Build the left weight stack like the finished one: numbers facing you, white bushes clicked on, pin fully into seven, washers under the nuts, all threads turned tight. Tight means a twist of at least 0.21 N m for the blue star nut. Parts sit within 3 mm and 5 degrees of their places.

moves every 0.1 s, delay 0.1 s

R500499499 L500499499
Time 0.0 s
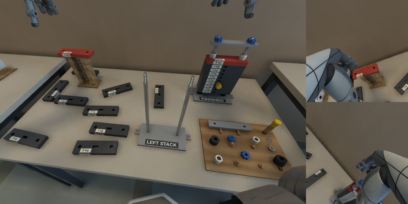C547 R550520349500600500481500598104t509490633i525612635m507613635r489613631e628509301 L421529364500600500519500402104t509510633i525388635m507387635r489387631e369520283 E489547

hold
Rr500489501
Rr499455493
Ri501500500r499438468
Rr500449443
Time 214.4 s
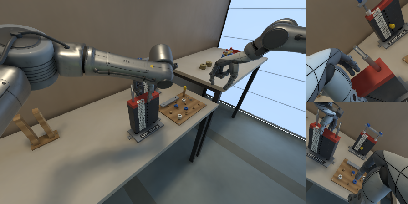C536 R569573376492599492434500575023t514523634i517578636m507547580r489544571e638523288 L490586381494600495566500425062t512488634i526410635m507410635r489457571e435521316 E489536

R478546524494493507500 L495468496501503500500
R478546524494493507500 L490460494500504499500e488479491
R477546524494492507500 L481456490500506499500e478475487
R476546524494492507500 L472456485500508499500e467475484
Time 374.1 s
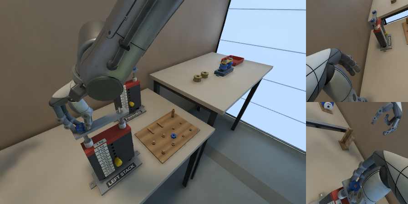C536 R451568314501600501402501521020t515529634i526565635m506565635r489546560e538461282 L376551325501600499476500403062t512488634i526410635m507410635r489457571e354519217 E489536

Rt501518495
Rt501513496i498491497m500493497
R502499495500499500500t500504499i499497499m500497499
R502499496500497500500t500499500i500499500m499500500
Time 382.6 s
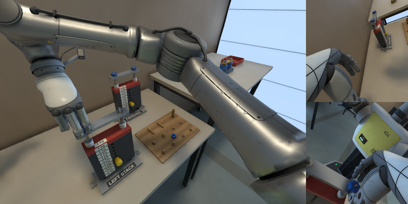C536 R451568314499600500559500419034t514526634i526576635m507575635r489544571e519525332 L377551325501600499476500403062t512488634i526410635m507410635r489457571e353519217 E489536

R502499499500502500500t501504500i500496500m500495500
Rt500499500i500496500m500495500
R502499499500501500500i500496500m500495500
R502499498500502500500i500496500m500495500e499498499
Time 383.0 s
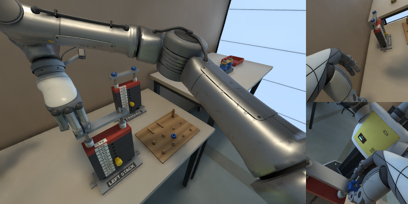C536 R452568314499600500558500418025t515528634i526570635m507568635r489544571e519525332 L377551325501600499476499403062t512488634i526410635m507410635r489457571e353519217 E489536

R501499499500503500500i500496500m500499500e500498499
R501499499500507500500i500496500e502498500
R501500499500514500500i500498500
R501500499500530500500t501509498i499497499m499495498r500500499
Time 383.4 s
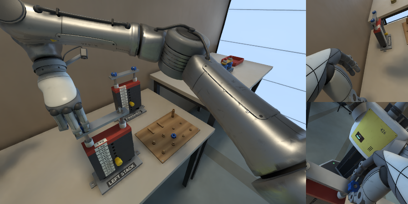C536 R452568313499600500551500414024t515527634i526566636m507567636r489544571e520524332 L377550325501600499476500403062t512488634i526410635m507410635r489457571e353519217 E489536

R501499499500545501500t501516496i498495498m499492497r500500497e536492511
R502499499500553501500t502520495i498492497m499491496
R502498499500554501500t502520495i498490497m500491497r500500497e550483507
R502498499500554501500t501519495r500500497e550476501
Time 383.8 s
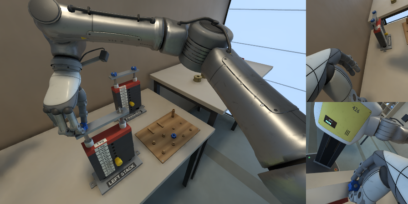C536 R451568313500600501491501400020t515529634i525566635m506565635r489544568e534520335 L377550325501600499476499403062t512488634i526410635m507410635r489457571e353519217 E489536

R502499499500555501500t501519495r500500497e548466493
R502499498500555501500t501519495m500491496r500500497
R502499498500554501500t501519495r500501497e531443471
R502499498500552501500t501519495r500501497
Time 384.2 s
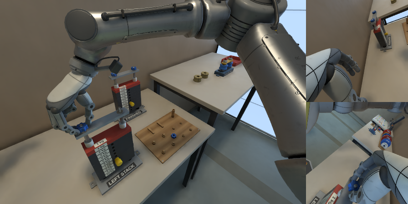C536 R451568313501600501417501444020t515529634i525566635m507565635r489544564e555500329 L376551325501600499476499403062t512488634i526410635m507410635r489457571e353519217 E489536

R502499498500549501500t501519494r500501497e495419436
R502500496500545501500t501519494r500501498
R502500495500541500500t501519494
R502499496501538500500t501520494i499492497r500501499
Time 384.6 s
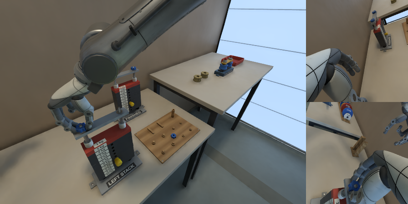C536 R450568313501600499400501505020t515529634i525565635m507565635r489546561e546468297 L376551325501600499476499403062t512488634i526410635m507410635r489457571e353519217 E489536

R503498497502526500500t502520494
R503498497502511500500t502520494
Rt502519495
Rt502519495m499489495
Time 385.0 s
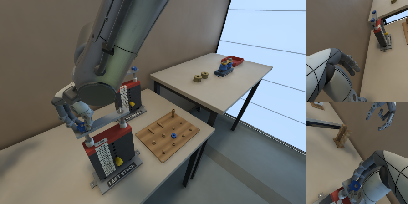C536 R451568314500600500404500528020t515530634i526565635m507566636r489546560e534459276 L377551325501600499476500403062t512488634i526410635m507410635r489457571e354519218 E489536

Rt501515496i499493498m500491496
R501499497501499500500t500505499i499497499m500496499
R501499498501497500500t500499500i500499500m500499500
R502499497500492500500t500499500i499500500m500501500
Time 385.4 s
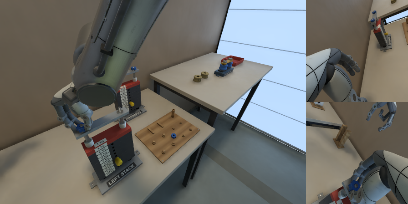C536 R451568314500600501404500527021t515529634i526566635m507567636r489546560e533459275 L376551325501600499476499403062t512488634i526410635m507410635r489457571e353519217 E489536

R502500497500486500500t500499500i500501500
R502501498500477500500e546534580
R501500499500469500500t500497500i500503500m500501499e556560603
R502499502500465500500t499495500i500508500m500506499r500499503e549579602
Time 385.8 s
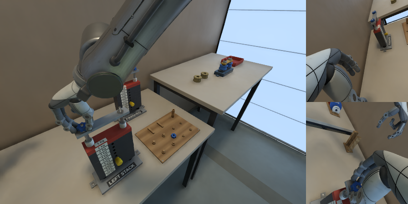C536 R451568313501600501400501503025t515528634i526568635m507569636r489546560e544465293 L377550326501600500476500403062t512488634i526410635m507410635r489457571e353519218 E489536

R503498502499458500500t499495500m500508499r500499506e529591588
R502498500499450500500t500498500m500505500r500499506
R501498498499445500500t500501500r500499506e484582551
R501499497498444500500t500502500r500499505
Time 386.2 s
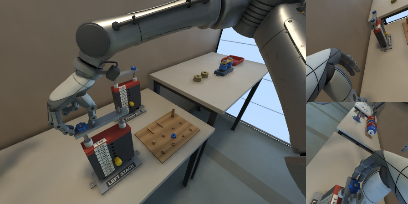C536 R451567314500600502418501443036t514523634i526575635m507576635r489545566e557498328 L376550325500600499476499403062t512488634i526410635m507410635r489457571e353519217 E489536

R501499497498443500500t500502500r500499504e454549518
R501500498499443499500
R501499498500444499500e443524497
R501500497500444499500e443518491
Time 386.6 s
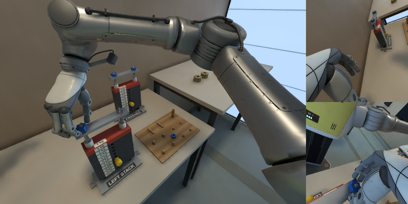C536 R451568314498600501484501401034t514525634i526575635m507576635r489544571e541520337 L376551325500600499476499403062t512488634i526410635m507410635r489457571e353519217 E489536

R501499497500444499500e445507485
R501500497500445499500e450498481
R501499498500462499500
R501499498501483499500
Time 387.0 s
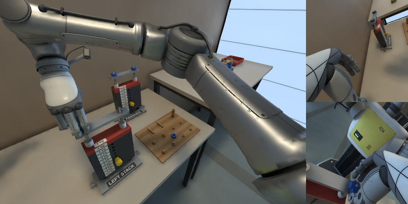C536 R452568314498600499557500418034t514525634i526575635m507576635r489544571e522523332 L377550325501600499476499403062t512488634i526410635m507410635r489457571e353519217 E489536

R501499498501496499500
hold
Rt500501500i500499500m500499500
Rt501504500i500495500m500495500
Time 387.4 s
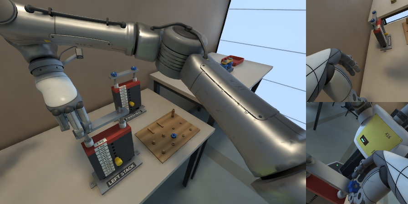C536 R451567314499600499562500422034t514525634i526575635m507576635r489544571e518523330 L377550325500600499476499403062t512488634i526410635m507410635r489457571e353519217 E489536

Rt501505500
R502499499500501500500t501504500i500495500m500495500
R502500499500502500500t500499500i500495500m500495500
R502500499i500495500m500495500
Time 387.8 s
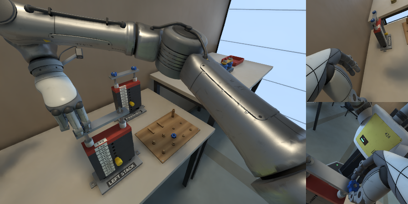C536 R452567313499600499562500421026t515528634i526569635m507570635r489544571e518523330 L377550325501600499476500403062t512488634i526410635m507410635r489457571e353519217 E489536

R502499499500501500500i500495500m500495500
R502499499500502500500i499500500m500495500
R501499500500503500500m500494500
R501499500500506500500t501508499i499495499m500498499e502497500
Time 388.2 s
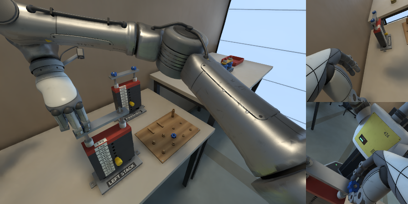C536 R452568313499600499559500420024t515526634i526567636m507565636r489544571e519523331 L377550325501600499476500403062t512488634i526410635m507410635r489457571e353519217 E489536

R501500499500512500500t501514497i499491498m500495497r500500497
R501500499501527501500t502520495i499488497m500491495
R501499499500544501500t502519494r500500497e534492510
R502499499500553501500t502519495r500500497
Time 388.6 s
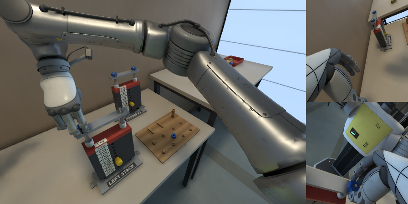C536 R451568313499600500526501403020t515529634i526565636m507565635r489544568e527520333 L377551325501600499476500403062t512488634i526410635m507410635r489457571e353519217 E489536

R502499499500556500500t502520495i498489496m499491496r500500497e550482507
R502499499500557500500t502520494r500500497e551475501
R502499499500556501500t502520494r500501497e549466493
R502499499500556502500t502520494r500501497
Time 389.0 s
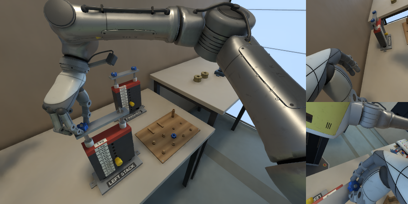C536 R451568313501600501457502410020t515529634i526565636m507565635r489544565e542513334 L377550325501600499476500403062t512488634i526410635m507410635r489457571e353519217 E489536

R502499499500556501500t502520494r500501497e532442469
R502500498500555501500t502520494r500501498
R502500498501553501500t502520494r500501498
R502500497501549501500t502520494r500501499e468417410
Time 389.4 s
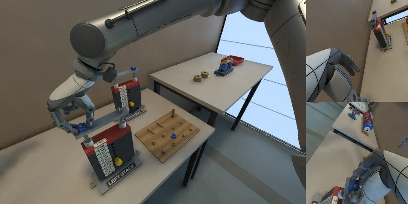C536 R450568314501600501403501476020t515529634i526565636m507565635r489546561e553481314 L376550325501600499476499403062t512488634i526410635m507410635r489457571e353519217 E489536

R502500496500546500500t502520494
R503500497500541500500t502520494
R503499498502527500500t502520494
Rt502519494
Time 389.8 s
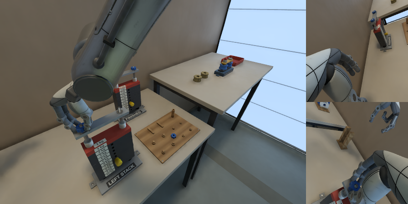C536 R451568314501600500404501530019t515529634i526564635m506566635r489546560e533459275 L376551325501600499476499403062t512488634i526410635m507410635r489457571e353519217 E489536

R503499498501502500500t502519494
Rt502519495i497490496
Rt501514496i498492497m500492497
R502499497501499500500t500504499i499497499m500497499
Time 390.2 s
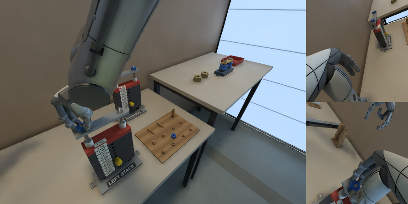C536 R451568314500600500405500531020t515530634i526565636m506566636r489546560e531459272 L377550325501600499476499403062t512488634i526410635m507410635r489457571e353519217 E489536

R502499497501497500500t500499500i500499500m500499500
R502499497500491499500t500499500i501500500m500500499
R502500497500485499500t500499500i500500499m500500499
R502501498500476500500t500499500i500501500m500500499
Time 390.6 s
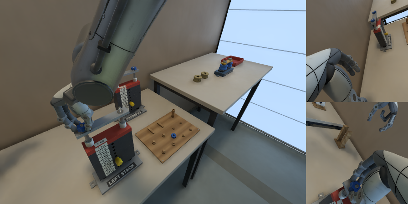C536 R451568314501600501403501523023t515528634i527566636m506569636r489546560e534460277 L377550326501600499476500403062t512488634i526410635m507410635r489457571e353519218 E489536

R501500498500470500500t500497500i500503500m500501500
R502499501500466501500t499494500i500508500m500507499r500499503e555577607
R503499503499461501500i500511500r500499506e536590593
R502499501499454500500t500498500i499507500r500499506
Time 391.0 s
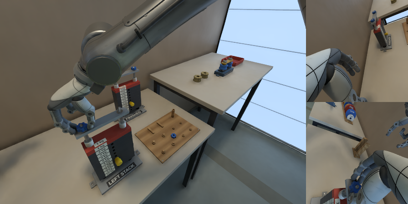C536 R451568313500600502402501480032t514524634i527572635m506573635r489545562e553478311 L376550326500600499476499403062t512488634i526410635m507410635r489457571e353519217 E489536

R502498498499448500500t500501500i499502500r500499506e490584554
R501498497499444500500t500502500r500499505
R501499497498442500500t500503500e456554521
R502500498499441499500
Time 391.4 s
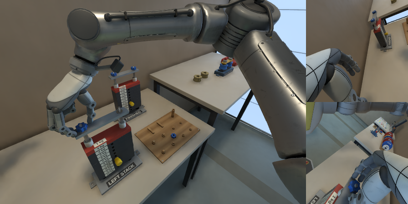C536 R451568314499600502441501419036t514524634i526576635m506576635r489544570e553510334 L376550325500600499476500403062t512488634i526410635m507410635r489457571e353519217 E489536

R501499498499442499500e442529500
R501499498499442499500e441519492
R501499498500442499500e443507485
R501500497501442499500r500500501e447504482
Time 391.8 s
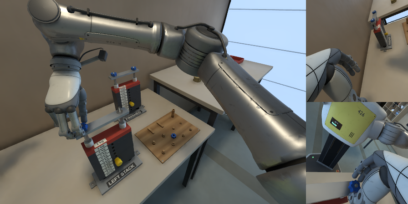C536 R452568314498600500519500402034t515526634i526576635m506576635r489544571e532523336 L376551325500600499476499403062t512488634i526410635m507410635r489457571e353519217 E489536

R501499497501454499500e461497483
R501499498500476499500
R502499499500493499500
R502499499
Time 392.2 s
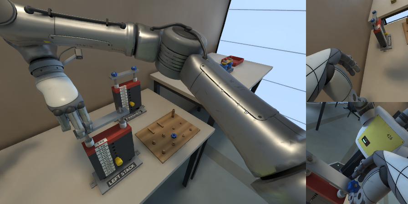C536 R452568314499600499565500424034t515526634i526576635m506576635r489544572e518523331 L377550325501600499476500403062t512488634i526410635m507410635r489457571e353519217 E489536

hold
Rt500502500i500497500m501498500
R501500498501501500500t501504500i500495500m501496500
Ri500495500
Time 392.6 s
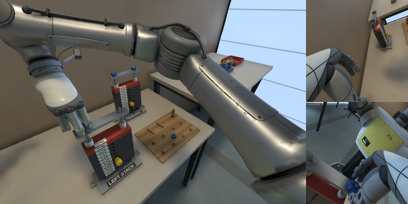C536 R452568314499600499565500424030t515527634i526573635m507574635r489544572e518523330 L377550325501600499476500403062t512488634i526410635m507410635r489457571e353519217 E489536

R502499499500501500500t500499500i500495500m500496500
R502499499500501500500i500495500m500496500
R502499499500502500500i500495500m500496500
R501499499500502500500i500495500m500496500
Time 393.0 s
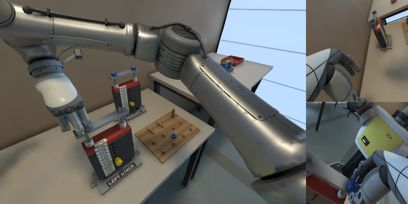C536 R452568313499600500564500423026t515527634i526568636m507570635r489544572e518523330 L377550325501600499476499403062t512488634i526410635m507410635r489457571e353519217 E489536

R501499499500502500500i499500500m500496501
R501500499500505500500m500496500
R501500500500510500500i500500499m500495500
R501499500500520500500t500507499i500494499m499497499r500500499e513496504
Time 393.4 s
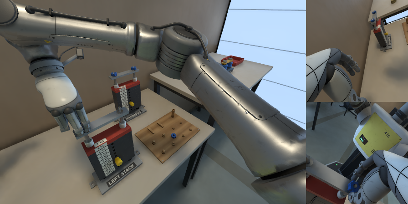C536 R452568313499600499559500419024t515526634i525567636m507566636r489544572e518523331 L377550325501600499476500403062t512488634i526410635m507410635r489457571e353519217 E489536

R502499499500535500500t501514497i499491498m499494497r500500497
R501499499500545501500t502520495i498488497m499491495e537491510
R502499500500549501500t501519495r500500497
R502499499500550501500t501520495i498489496m500491496r500500497e545484506
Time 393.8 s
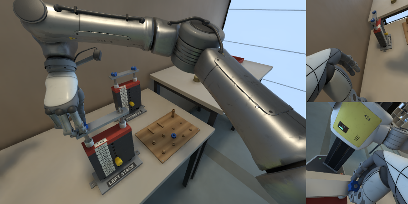C536 R451568313500600501504501400020t515529634i526565636m506565635r489544568e533518334 L377550325501600499476499403062t512488634i526410635m507410635r489457571e353519217 E489536

R502499499500550501500t501519495r500500497
R502499499500550501500t501519494r500500497e544471495
R502499499500550501500t501520494r500501497
R502499499500551501500t501520494r500501497e533453478
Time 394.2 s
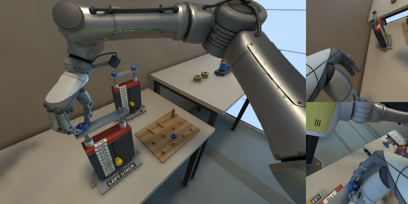C536 R451568313500600501444501417020t515529634i526565635m507565635r489544565e546511334 L377550325501600499476499403062t512488634i526410635m507410635r489457571e353519217 E489536

R502499499500550501500t501519494r500501497e521440464
R502499498500549501500t501519494e503425445
R502500498500548501500t501519495i498488496r500501498e482419425
R502500497501547501500t501519495e459421404
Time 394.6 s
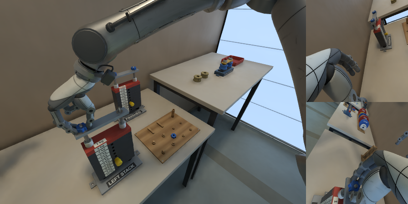C536 R450568314501600500402501482020t515529634i526565635m507565635r489546561e552478311 L376551325501600499476499403062t512488634i526410635m507410635r489457571e353519217 E489536

R502500496501545500500t501519495
R503499497501540500500t501520495i498489497
R503498498501525500500t502520495
R503499497502510500500t502519495i498489496
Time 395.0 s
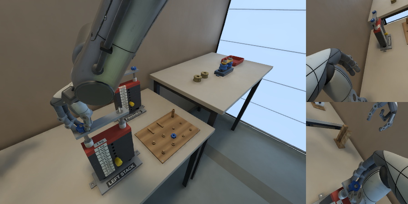C536 R451568314501600500406501534020t515529634i526564636m507566635r489546560e531459272 L376551325501600499476500403062t512488634i526410635m507410635r489457571e354519218 E489536

Rt502519495
R503499497t502519495
Rt501513497i498491497m499492497
R502499497500499500500t500503499i499497499m500497499
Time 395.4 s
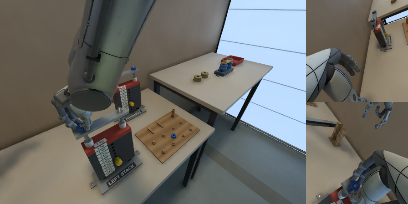C536 R451568314500600501406500535020t515530634i526565636m507566636r489546560e528459268 L377550325501600499476499403062t512488634i526410635m507410635r489457571e353519217 E489536

R502499497500496500500t500499500i499500500m501500500
R502500497500491500500t500499500i500501500m501500500
R502500497500484500500t500499500m500500499
R502501497500475499500t500499500m500500499
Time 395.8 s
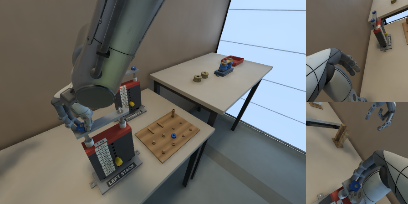C536 R451568314500600501404500527024t515528634i526567636m507568636r489546560e531459273 L377550326501600499476500403062t512488634i526410635m507410635r489457571e353519218 E489536

R502500498500469500500t499497500i500503500m500502499e564553609
R503499501499465501500t499494500i500510500m500508499r500499504e558576611
R503499502499460501500t499495500i500513500r500498506
R502499500499455500500t500498500m500504500r500497507e516591576
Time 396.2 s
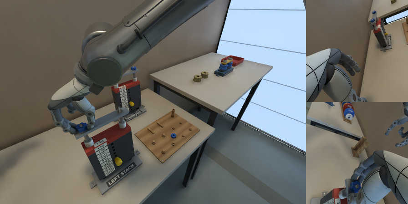C536 R451568313501600502402501482034t514524634i526572636m507574635r489545563e553477310 L376550326500600499476499403062t512488634i526410635m507410635r489457571e353519217 E489536

R501499499499451500500t500501500i500502500r500499506
R500498497499448500500t500503500i500498500r500500504e474570538
R501499498499446500500r500500503e461555524
R502499498499445500500
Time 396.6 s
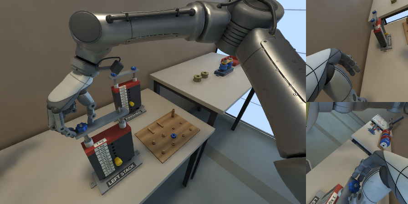C536 R451568314499600502444501417035t514525634i526576636m507576635r489543570e550514336 L376550325500600499476500403062t512488634i526410635m507410635r489457571e353519217 E489536

R502499497499444499500r500500501e446532503
R501500497499446499500
R500499497499461499500e458512493
R500499498500482499500
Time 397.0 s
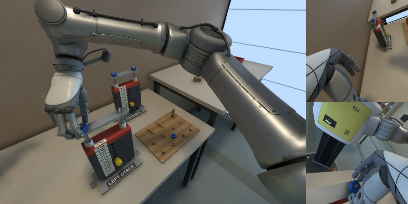C536 R451568313498600500507500400035t514525634i526576636m507576635r489543571e535523337 L376551325500600499476499403062t512488634i526410635m507410635r489457571e353519217 E489536

R502499498
hold
Ri500499500
Rt501504500i500495500m500496500
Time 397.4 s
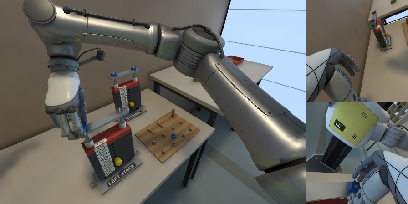C536 R452568314499600500515500401035t514525634i526576636m507576635r489543571e530524335 L377550325500600499476499403062t512488634i526410635m507410635r489457571e353519217 E489536

Rt501505500i500494500m500495500
R501499499500501500500i500494500m500495500
Rt500499500i500494500m500495500
R502499498500501500500t500499500i500494500m500495500
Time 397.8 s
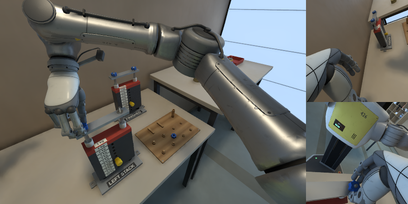C536 R451568314499600500514500401026t515528634i526569636m507571635r489543571e530524335 L376551325501600499476499403062t512488634i526410635m507410635r489457571e353519217 E489536

R501499498500502500500i500494500m500495500
R501499499i499493500m500495500
R501499500500502500500t500503500i499497500m499499500
R501500500500506500500t501511498i499495498m499497498r500500499
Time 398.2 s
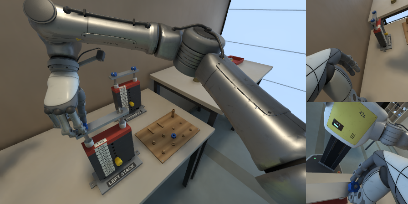C536 R451568313499600500512500401023t515526635i526564637m507566636r489543571e530524336 L376550325501600499476500403062t512488634i526410635m507410635r489457571e353519217 E489536

R501500500500511500500t502518495i498491496m499493496r500500497
R501500500500523501500t502522494i498489496m500491496r500500497e521493503
R501499499500536501500t502520494i498488495r500500497
R502499499500545501500t501519494r500500497
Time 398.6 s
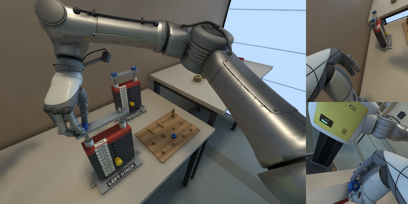C536 R451568313500600500487500401020t515529634i526565636m507566635r489543568e535522336 L376550325501600499476499403062t512488634i526410635m507410635r489457571e353519217 E489536

R502499499500548500500t501520494r500500497e542475497
R502499499500548500500t501519494i497489496r500500497
R502499499500548501500t501519494r500501497e533454481
R502499499501548501500t501519494r500501497
